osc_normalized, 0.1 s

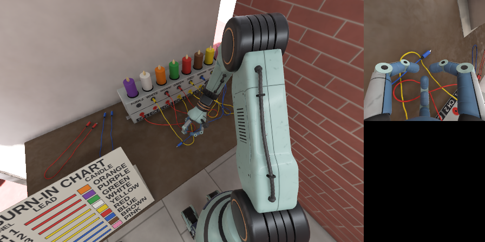R 376 -33 63, -15 58 -80, 73 61 31, 24, tips 0 -20 133, 17 10 132, -17 10 133. Base. Head -28 54. Camera 38 176 710, 52 -28 -81, -47 -88 0

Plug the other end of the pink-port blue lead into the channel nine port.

[-0.004, 0.020, -0.025, 0.000, 0.000, 0.000, 0.66, 0.000, 0.000, 0.000, 0.000, 0.000, 0.000, 0.000, 0.000, 0.000, 0.000, 0.000, 0.000, 0.000, 0.000]
